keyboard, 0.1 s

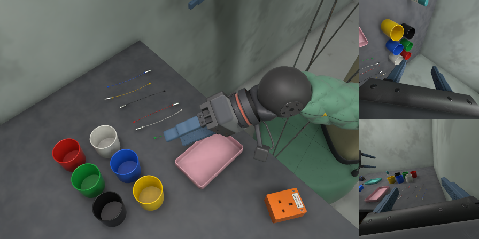R -37 580 794, -68 7 -73, -74 -8 67, 110. L -26 539 302, -88 44 -16, -37 -86 -34, 65. Camera 1577, -4 84 54, 100 5 0

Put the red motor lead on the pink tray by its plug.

L> a10 f10 w17 k5 e3 l4 x14
